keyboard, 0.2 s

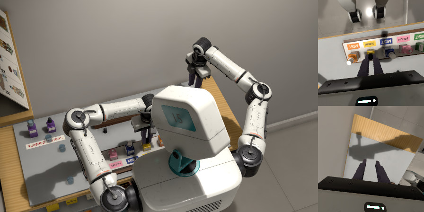R 262 1570 1284, 0 100 0, 49 0 -87, 36. L 54 1628 1029, 0 100 0, -94 0 -35, 14. Base. Camera 1728, 5 80 60, 100 -7 0

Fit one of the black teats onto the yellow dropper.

L> r4 z11
